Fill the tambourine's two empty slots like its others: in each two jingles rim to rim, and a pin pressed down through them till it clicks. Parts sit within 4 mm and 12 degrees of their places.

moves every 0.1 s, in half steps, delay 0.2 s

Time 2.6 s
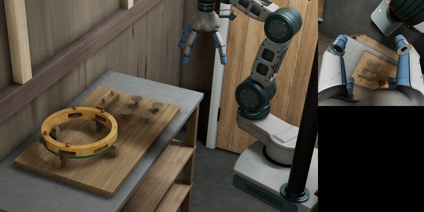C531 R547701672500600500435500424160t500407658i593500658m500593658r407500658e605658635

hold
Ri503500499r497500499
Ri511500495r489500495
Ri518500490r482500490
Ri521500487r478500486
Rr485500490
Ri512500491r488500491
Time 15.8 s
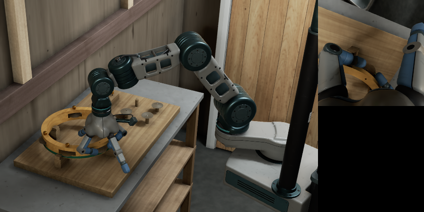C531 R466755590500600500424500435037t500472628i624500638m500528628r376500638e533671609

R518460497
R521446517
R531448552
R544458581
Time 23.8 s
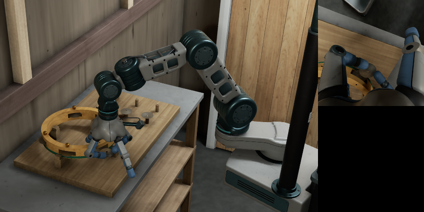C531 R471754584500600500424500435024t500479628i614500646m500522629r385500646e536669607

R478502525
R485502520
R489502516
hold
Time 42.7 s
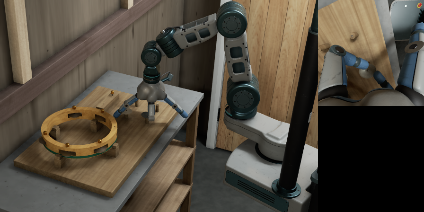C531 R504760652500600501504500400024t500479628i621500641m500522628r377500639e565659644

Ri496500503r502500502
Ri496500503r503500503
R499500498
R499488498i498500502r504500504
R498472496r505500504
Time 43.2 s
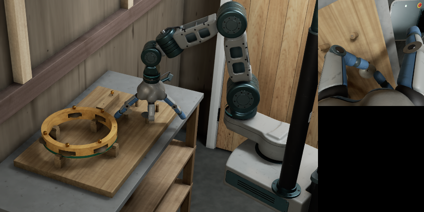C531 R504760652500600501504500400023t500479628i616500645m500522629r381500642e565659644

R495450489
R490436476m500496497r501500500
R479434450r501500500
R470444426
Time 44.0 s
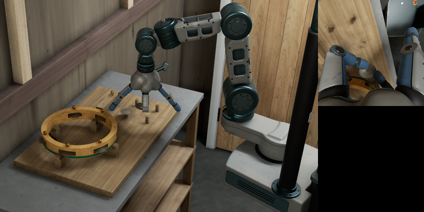C531 R496742635501600501504501400023t500479628i614500646m500522629r386500646e564658636

R466546436
R474550459499500503500
R484540479
R491526489
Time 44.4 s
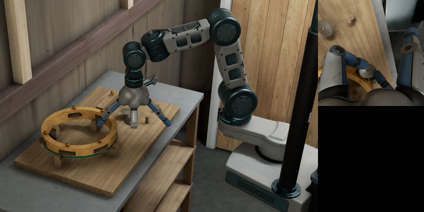C531 R488750619501600501504501400023t500479628i614500646m500522629r386500646e554661629

R496512495
hold
hold
hold
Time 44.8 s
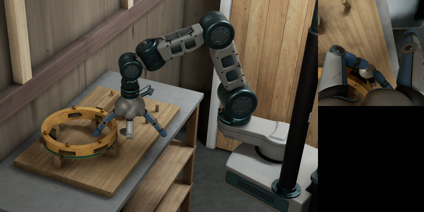C531 R487755617500600501504501400023t500479628i614500646m500522629r386500646e552661628

hold
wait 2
R487502499
R471502499
R465502500
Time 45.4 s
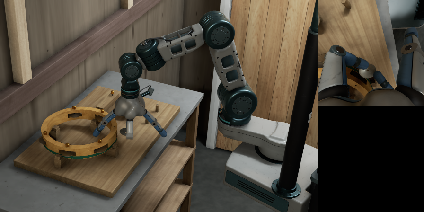C531 R486755617500600500504500400023t500479628i614500646m500522629r386500646e551662628

R468502501
R474502500
R482502499
R493502499
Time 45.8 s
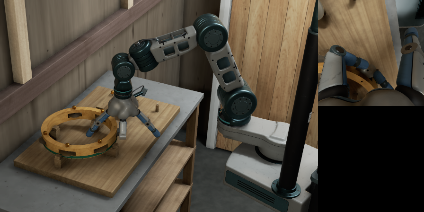C531 R479755617500600500504500400023t500479628i614500646m500522629r386500646e545664627

hold
R500500500t500500498i502500498m500498497r497500499
Rt500496499i507500495m500503498r494500496
Rt500493499i509500492m500506498r491500493
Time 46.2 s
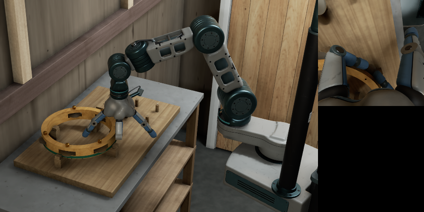C531 R478755617500600500504500400023t500479628i614500646m500522629r385500646e544665627

Rt500493500m500507499r493500494
Rt500496500i504500496m500504500
hold
hold
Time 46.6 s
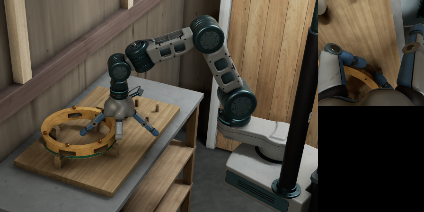C531 R478756616500600500504500400037t500472627i624500639m500528627r377500639e544665627

Rr499500499
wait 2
R511490500
R520478502t500496501m500505500
R522458515
R514446531
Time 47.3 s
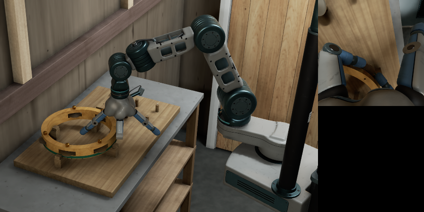C531 R480753617500600500504501400039t500471628i624500638m500529627r376500638e547663627

R507448562
R507462591
R507480606
R506496609
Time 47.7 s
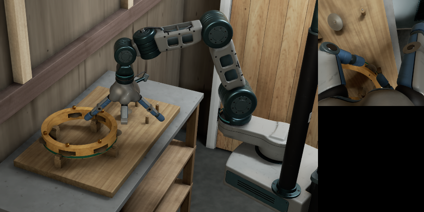C531 R482743629500600501504501400046t500468628i624500638m500533627r376500638e552661633

R503516608
R503530603
R503544583
R502548560
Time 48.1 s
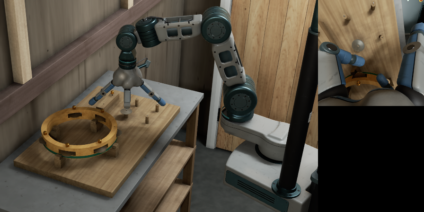C531 R483746651500600500504500400046t500468628i624500638m500533627r376500638e552663642

R502542534
R502530519
R501514506
R501504502
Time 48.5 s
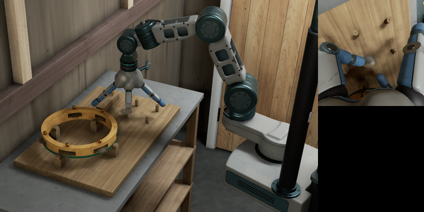C531 R484754660500600500504500400046t500468628i624500638m500533627r376500638e550665647

hold
hold
hold
hold
hold
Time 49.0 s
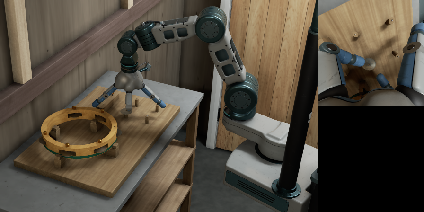C531 R484755661500600501504501400046t500468628i624500638m500533627r376500638e550665647

R497512499t500501500m500499500
R497524499t500501499i498500502m500498499r502500502
R497528499i500500499m500499500r500500499
R500524500t500501499i498500501m500498499r502500502
R500518500i501500499m500499500r499500499
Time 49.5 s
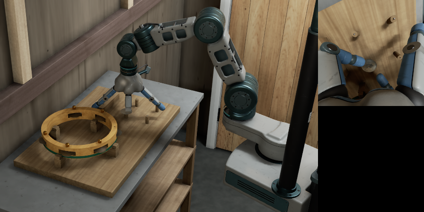C531 R483759660500600500504500400044t500468628i623500639m500531627r377500639e548666647

R500514500i498500502r501500501
Rt500501499i495500504m500499500r503500502
R500502500i501500499r499500499
Rt500501499i499500501r501500501
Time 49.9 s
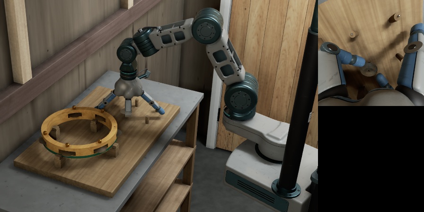C531 R483762660500600500504500400042t500469628i621500641m500530627r378500640e547666647

Rt500511500i504500496m500490501r497500498
Rt500512500m500489501
Rt500512500m500488501
Rt500501499m500499499
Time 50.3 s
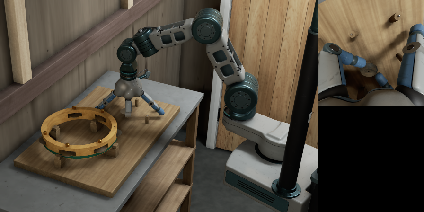C531 R483762660500600501504501400028t500477628i623500639m500524627r377500639e547666647

Rt500502498i498500502m500497498r502500502
Rt500503497i496500503m500496497r503500503
Ri496500504r504500504
Ri496500503
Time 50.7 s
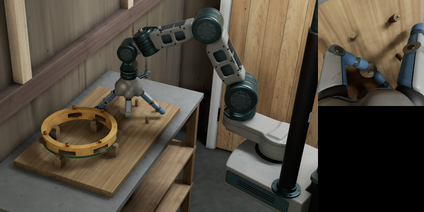C531 R483762661500600501504501400025t500478628i622500640m500523628r378500640e548666647

Ri494500504r502500502
hold
Ri496500503r501500501
R497496499
R497484499
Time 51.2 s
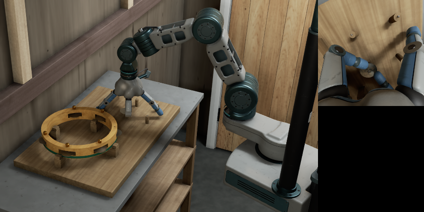C531 R483762661500600501504501400025t500478628i615500645m500523628r381500643e548666647

R500464496
R502444488
R505436472
R507434447
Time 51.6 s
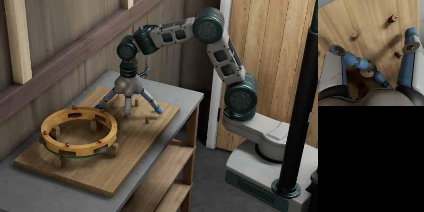C531 R483756660500600501504501400025t500478629i614500646m500523629r381500643e550665646

R509442424
R512456412
R512476408
R513494403
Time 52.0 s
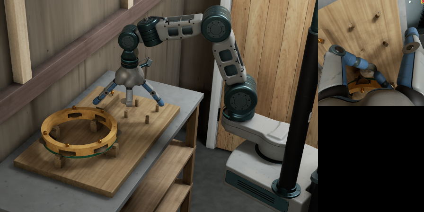C531 R485744648499600501504501400025t500478629i614500646m500523629r381500643e555661640

R509514405
R505532411
R501542428
R499546448
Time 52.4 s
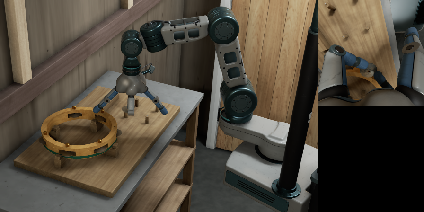C531 R487744627500600501504501400025t500478629i614500646m500523629r381500643e556660632

R499540468
R499530483
R499516492
R499506498
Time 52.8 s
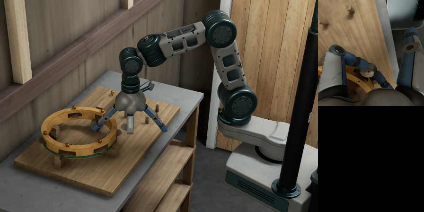C531 R487753617500600501504501400025t500478629i614500646m500523629r381500643e553661628

R500502500
hold
hold
hold
hold
